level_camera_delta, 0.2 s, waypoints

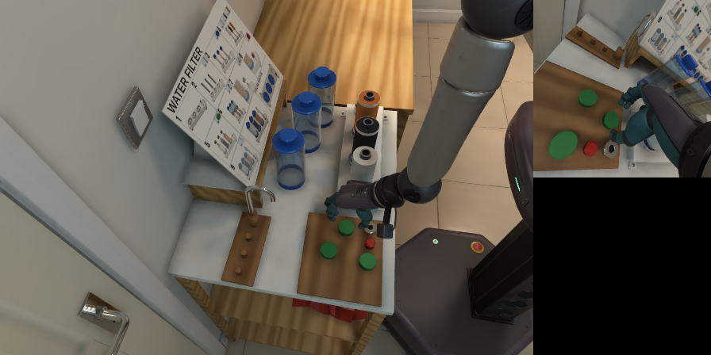R 120 807 423, -1 100 0, -89 -1 45, 53, tips 15 13 124, 24 81 126, 6 81 125, -10 40 66, -22 39 60. Base. Camera 868, -8 82 57, 100 9 0

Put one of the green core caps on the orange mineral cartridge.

R500528501500500500491t500505500i500497500m500497500r500500499l501500500 B500500500
